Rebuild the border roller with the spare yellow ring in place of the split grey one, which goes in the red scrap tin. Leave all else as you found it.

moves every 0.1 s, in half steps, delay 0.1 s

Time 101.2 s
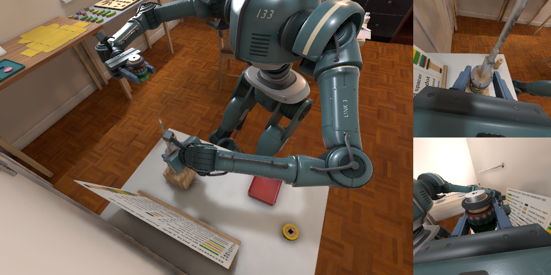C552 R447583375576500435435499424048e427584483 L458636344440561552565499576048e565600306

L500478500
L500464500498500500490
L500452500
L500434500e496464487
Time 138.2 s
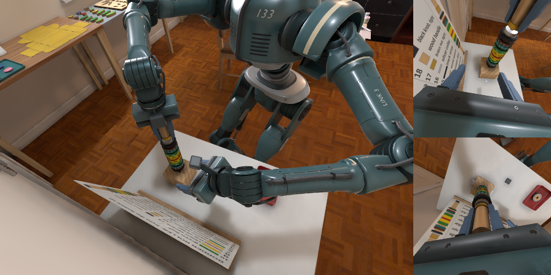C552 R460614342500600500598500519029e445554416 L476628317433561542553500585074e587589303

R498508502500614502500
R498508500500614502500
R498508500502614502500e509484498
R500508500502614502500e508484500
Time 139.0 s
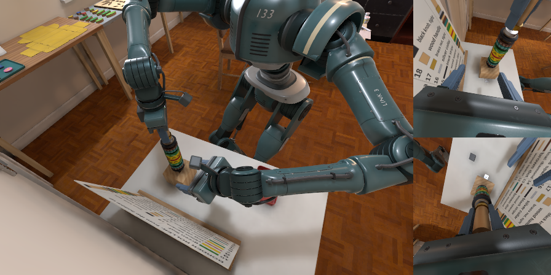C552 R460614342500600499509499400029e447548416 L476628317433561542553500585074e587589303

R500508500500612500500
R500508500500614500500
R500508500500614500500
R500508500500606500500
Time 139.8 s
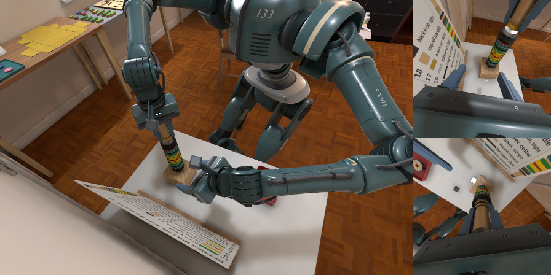C552 R460615342500600500409500458029e450543415 L476628317433561542553500585074e587589303

hold
R500508500500500500515
R500508500500500500511
hold
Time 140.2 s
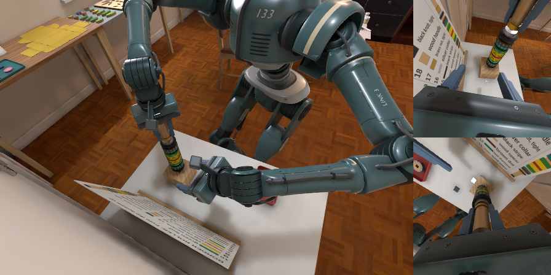C552 R460615342500600500409500458034e450543415 L476628317433561542553500585074e587589303

hold
R500498500500492500500
R500500498500454500500
R500500498500414500500
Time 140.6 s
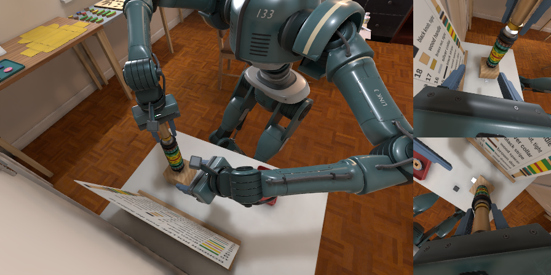C552 R460616342500600500412500453040e450543415 L476628317433561542553500585074e587589303

R500500500500392500500
R500500502500390500500
R500500500500390500500
R500500500502388500500
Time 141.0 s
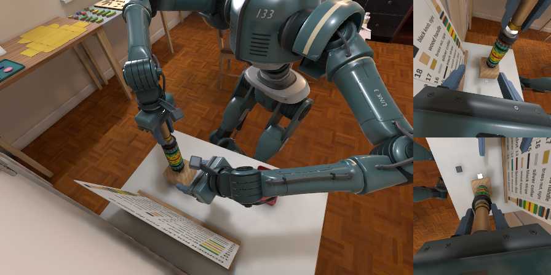C552 R460615342500600500470500405040e448547415 L476628317433561542553500585074e587589303

R500500500500390500500
R500500500500390500500
R500500500500390500500e498504502
R500498500500388500500
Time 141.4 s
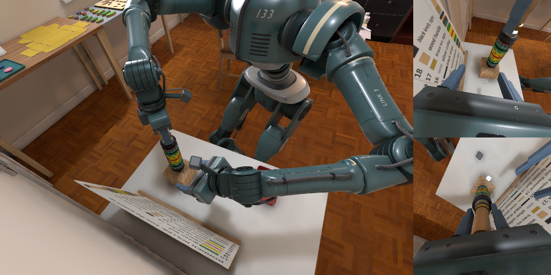C552 R460615342500600500550500413040e447550415 L476628317433561542553500585074e587589303

R500498500500388500500
R500500500500390500500
R500500500500390500500
R500500500502388500500
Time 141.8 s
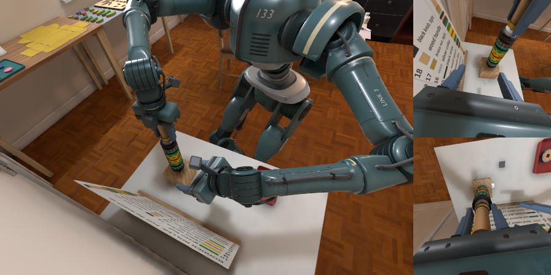C552 R460615342500600500597500477040e446552416 L476628317433561542553500585074e587589303

R500500500502388500500
R500500500500390498500
R500500500500388498500
R500500500500388500500
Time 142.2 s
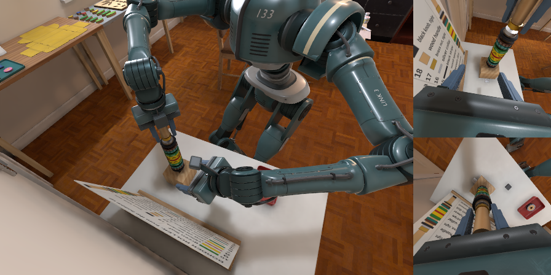C552 R460615342500600500583500556040e445555416 L476628317433561542553500585074e587589303

R500500500500390500500
R500500500500390500500
R500500500500390500500
R500500500502388500500
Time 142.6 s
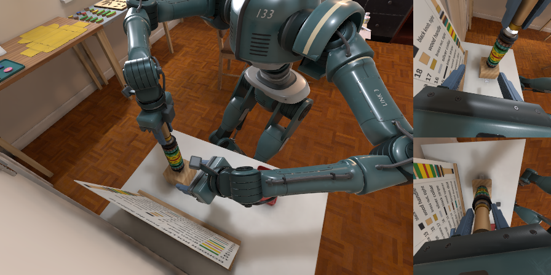C552 R460615342500600500515500599040e444557416 L476628317433561542553500585074e587589303

R500500500502388500500
R500500500500388500500
R500498500500390498500
R500498500502388498500
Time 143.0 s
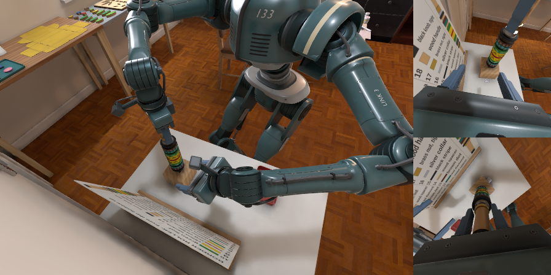C552 R460615342500600500438500579040e444559416 L476628317433561542553500585074e587589303

R502500500502388500500
R500500500500396500500
R500500500500436500500
R500500500500476500500
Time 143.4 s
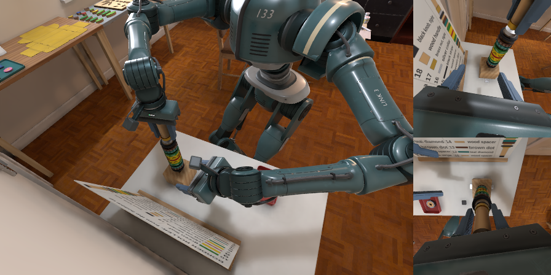C552 R460615342500600500401500514040e444560416 L476628317433561542553500585074e587589303

hold
hold
R500500500500502500481
hold
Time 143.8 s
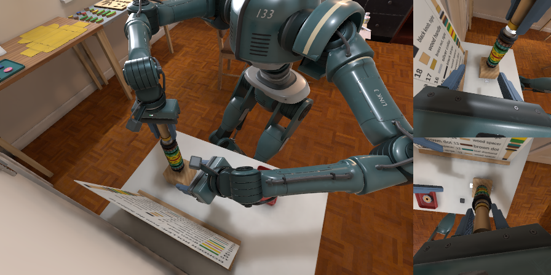C552 R460615342500600500400500509040e444560416 L476628317433561542553500585074e587589303

hold
hold
R500500500500506500500
R500500500500544500500
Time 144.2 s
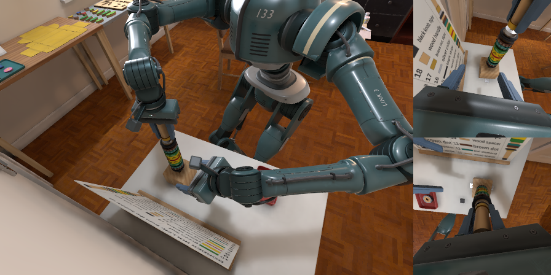C552 R460615342500600500401500510031e444560416 L476628317433561542553500585074e587589303

R500500500500586500500e502488500
R500500500500608500500
R500500500500612502500
R500500500500614502500
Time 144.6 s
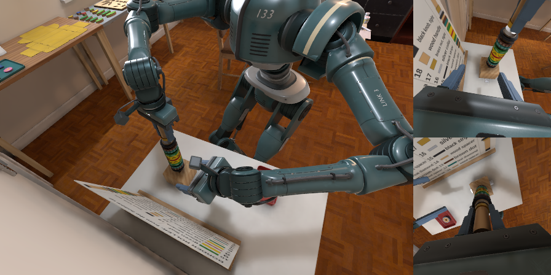C552 R460615342500600500425500566031e444559416 L476628317433561542553500585074e587589303

R498500500500610502500
R498500500500610502500
R500500500500612502500
R500500500500612502500
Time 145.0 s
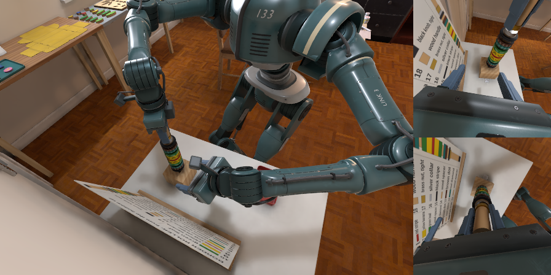C552 R460615342500600500498500600031e445558416 L476628317433561542553500585074e587589303

R500500500500610500500
R500500502500612500500
R500500502500612502500e502486502
R500500500500612502500
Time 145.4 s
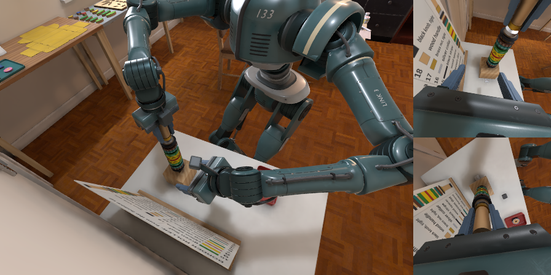C552 R460615342500600500572500570031e445556416 L476628317433561542553500585074e587589303

R498500500500610502500
R498500500500612502500
R498500500498612502500
R498500500500610502500e506482501
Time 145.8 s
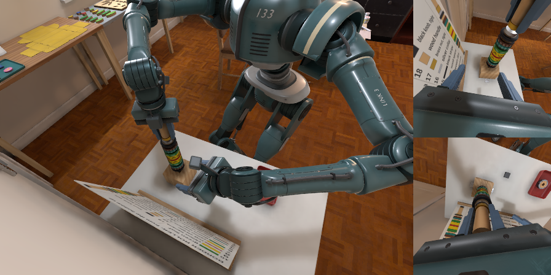C552 R460615342501600500600499495031e445554415 L476628317433561542553500585074e587589303

R498500500500610502500
R500500500500610502500
R500500502500610502500
R500500502502610502500
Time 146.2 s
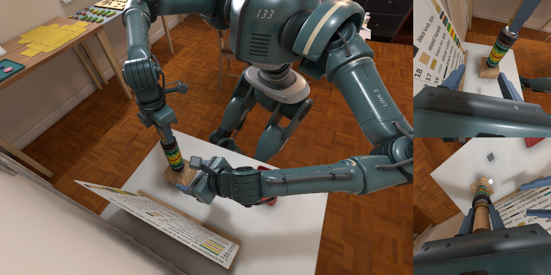C552 R460615342501600500565499424031e446551416 L476628317433561542553500585074e587589303

R500500500502612502500
R500500500502612500500
R500500500500612500500
R500500500500612500500
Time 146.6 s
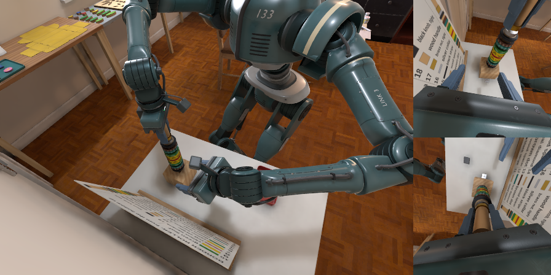C552 R460615342500600500488500401031e447548415 L476628317433561542553500585074e587589303

R500500500500610500500e513476496
R500500500500610500500
R500498500500604500500
R500498500500566500500
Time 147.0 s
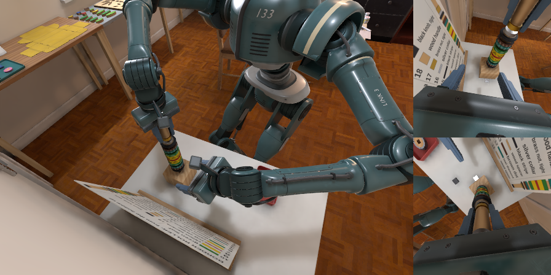C552 R460615342500600500420500440031e450544415 L476628317433561542553500585074e587589303

R500498500500524500500
hold
hold
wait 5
R500496500500500500515
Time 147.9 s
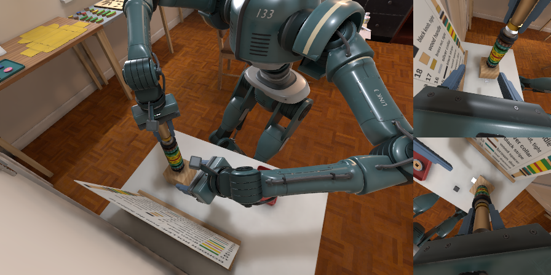C552 R460615342500600500410500457031e451543415 L476628317433561542553500585074e587589303

R500496500500500500509
hold
hold
R500502502500476500500
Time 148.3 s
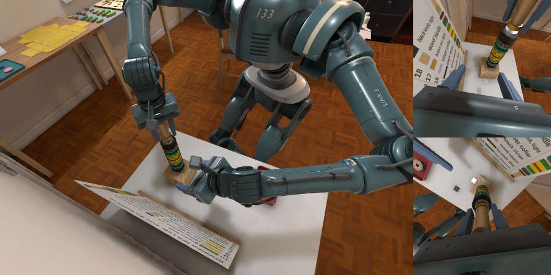C552 R460614342500600500410500457040e451542415 L476628317433561542553500585074e587589303

R500502502500432500500
R502502500500402500500
R500500500502392500500
R500500500502388500500
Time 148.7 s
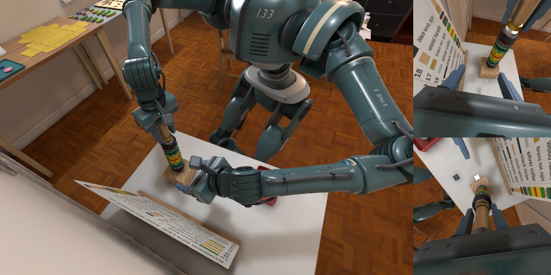C552 R460615342500600500443500418040e449544415 L476628317433561542553500585074e587589303

R500500500500388500500
R500500500500388500500
R500500500500390500500
R500500500500388500500
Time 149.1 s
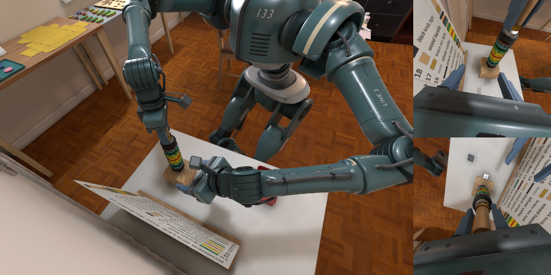C552 R460615342500600500522500402040e447548415 L476628317433561542553500585074e587589303

R500502500500388500500
R500500500500388500500
R500500500500388498500
R500500500502390500500
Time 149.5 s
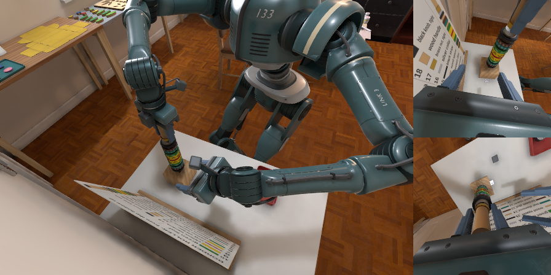C552 R460615342500600500587500450040e446551416 L476628317433561542553500585074e587589303

R500500500500390500500
R502500500500390500500
R500500500500388500500
R500500500502388500500
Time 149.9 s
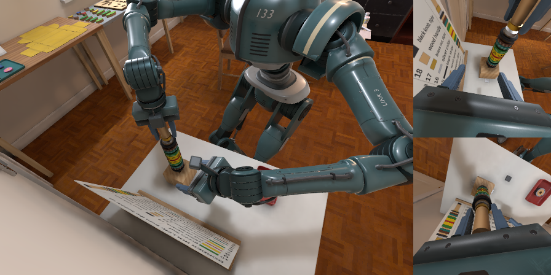C552 R460615342500600500596500529040e445554416 L476628317433561542553500585074e587589303

R500502500502390500500
R500502500500390498500
R500500500500390498500
R500500500500390500500
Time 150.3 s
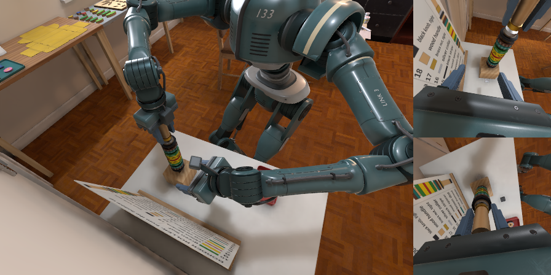C552 R460615342500600500544500590040e444557416 L476628317433561542553500585074e587589303

R500500500500388500500
R500500500502388500500
R500500500502388500500
R502500500500388500500e500498498
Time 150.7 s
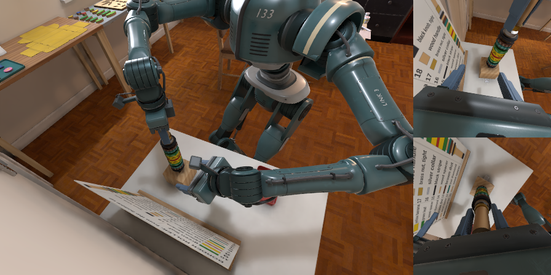C552 R460615342500600500464500593040e444558416 L476628317433561542553500585074e587589303

R500500500500388498500
R500500500500390498500
R500500500500390500500
R500500500500414500500
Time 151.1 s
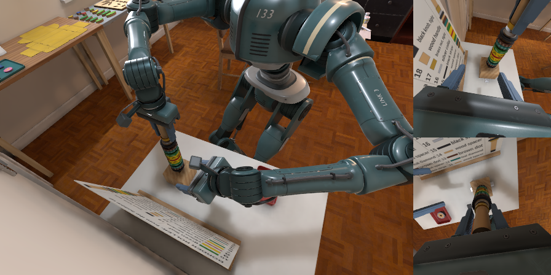C552 R460615342500600500407500537040e444559416 L476628317433561542553500585074e587589303

R500500500502456500500
hold
hold
hold
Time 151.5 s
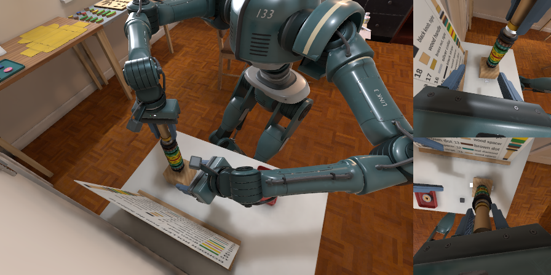C552 R460615342500600500400500508040e444560416 L476628317433561542553500585074e587589303

hold
hold
R500502500
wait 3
R500500500500500500481
hold
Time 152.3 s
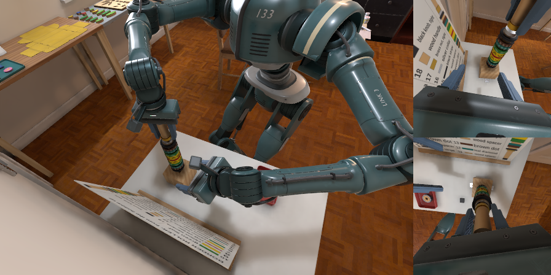C552 R460615342500600500400500508040e444560416 L476628317433561542553500585074e587589303

hold
hold
hold
hold
R500500500500524500500
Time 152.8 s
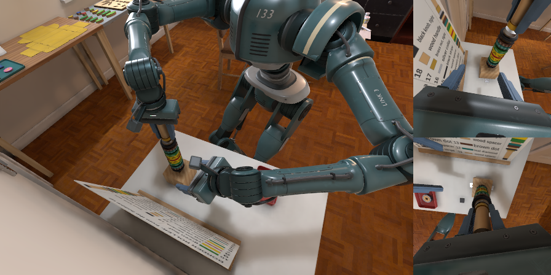C552 R460615342500600500400500508031e444560416 L476628317433561542553500585074e587589303

R500500500498568500500
R500500500498600502500
R498500500500610502500
R498500500500610500500
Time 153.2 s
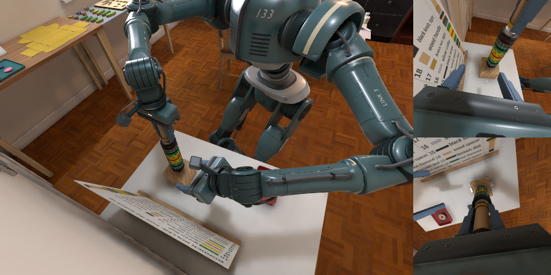C552 R460615342500600500418500558031e444559416 L476628317433561542553500585074e587589303

R498500500500610500500
R500500500500612502500
R500500500500610502500
R500500500500612502500e502488502
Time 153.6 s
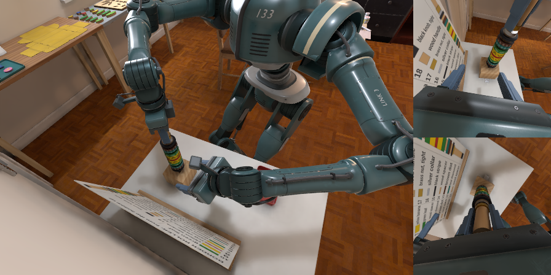C552 R460615342500600500486500599031e444559416 L476628317433561542553500585074e587589303

R498500502500612502500
R500500500500610502500
R500500500500610500500
R500500500500612502500
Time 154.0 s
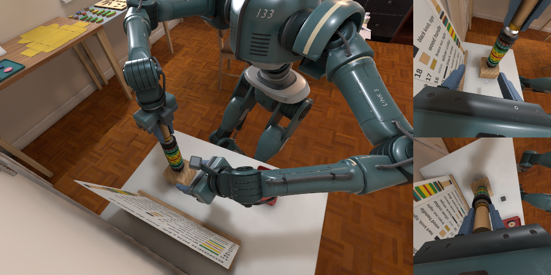C552 R460615342500600500563500578031e445556416 L476628317433561542553500585074e587589303

R500500500500612502500e504484501
R500500500500612502500
R498500500500612502500
R498500500500610502500
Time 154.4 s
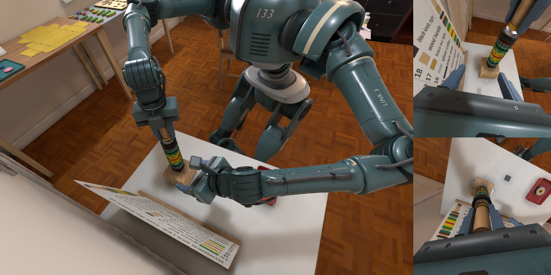C552 R460615342501600500600499507031e445554416 L476628317433561542553500585074e587589303

R498500502500612502500
R498500502500612502500
R498500500500610502500
R500500500502612502500e511480496
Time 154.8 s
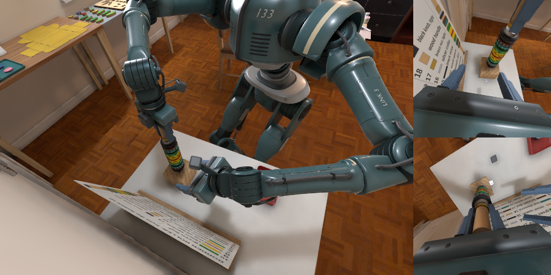C552 R460615342501600499573499431031e445552416 L476628317433561542553500585074e587589303

R500500500502610502500
R500500502502610502500
R500500502500612500500
R500500500500612500500
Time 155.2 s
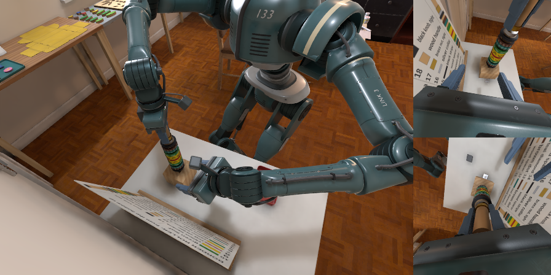C552 R460615342500600500500500400031e447549416 L476628317433561542553500585074e587589303

R502500500500610500500
R502500500500610500500
R500500500500612500500
R500500500500588500500
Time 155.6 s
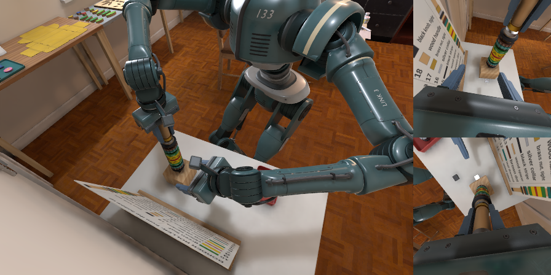C552 R460615342500600500427500432031e449545415 L476628317433561542553500585074e587589303

R500500500500544500500
hold
hold
R500500500500500500515
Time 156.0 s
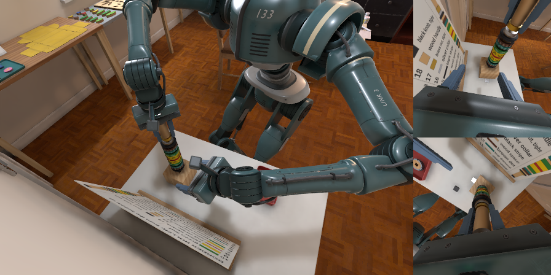C552 R460615342500600500410500457031e450544415 L476628317433561542553500585074e587589303

R500500500500500500509
hold
hold
R500500500500492500500
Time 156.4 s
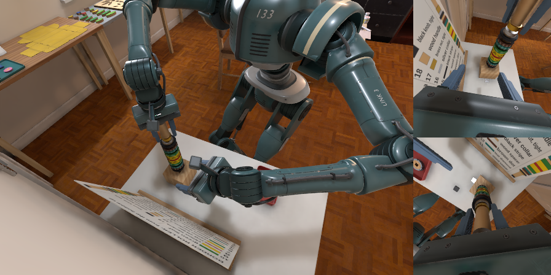C552 R460615342500600500410500457040e450544415 L476628317433561542553500585074e587589303

R500500500500454500500
R500500500500414500500
R500500500500392500500
R500500500500388500500
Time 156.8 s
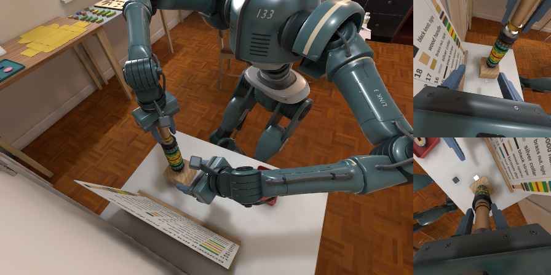C552 R460615342500600500436500424040e449545415 L476628317433561542553500585074e587589303

R500500500502388500500
R500500500502390500500
R500500500500388500500
R500502500500390500500
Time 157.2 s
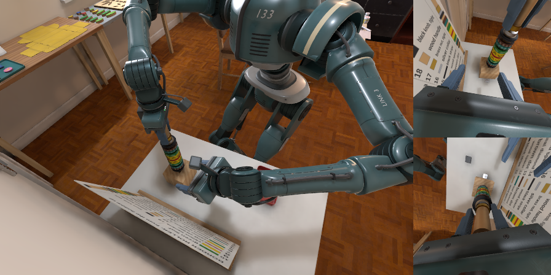C552 R460615342500600500512500401040e447549415 L476628317433561542553500585074e587589303

R500500500500388500500
R500500500500388500500
R498500500500388500500
R500500500500390498500e498506500
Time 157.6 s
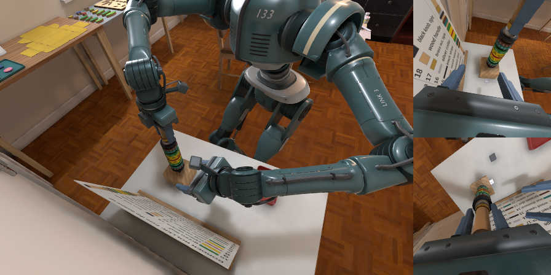C552 R460615342500600500581500442040e446552416 L476628317433561542553500585074e587589303

R500500500502390498500
R500500500500388500500
R500502500500388500500
R500500500500388500500
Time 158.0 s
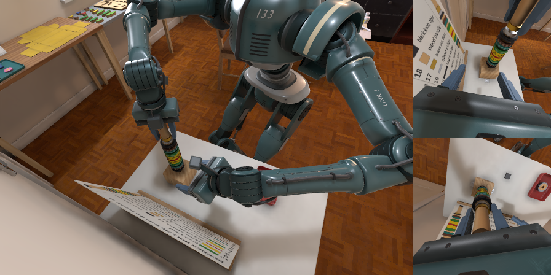C552 R460615342500600500598500521040e445554416 L476628317433561542553500585074e587589303

R502500500500390500500
R500500500500390500500
R500500500502390500500
R500500500502388500500
